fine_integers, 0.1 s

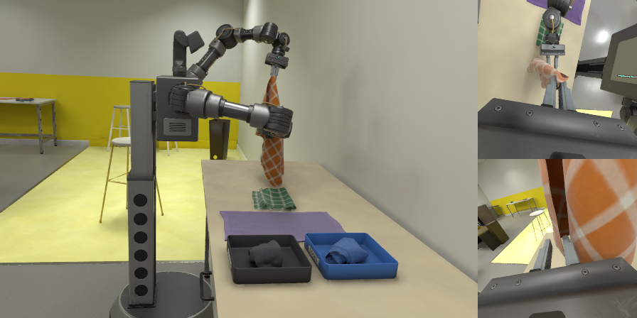R 472 110 1104, -20 97 -14, 98 20 0, 22. L 519 138 1361, -21 -37 -91, -98 4 21, 7. Base. Camera 56 -1819 1385, 15 96 -22, 99 -14 5
47160,11029,110384,-11484,-14144,-9952,2217,51879,13845,136112,19153,-19237,1575,704,0,0,0

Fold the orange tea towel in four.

47336,10782,108629,-11482,-14146,-9962,1417,51876,13834,136115,19151,-19234,1576,498,-9,0,1
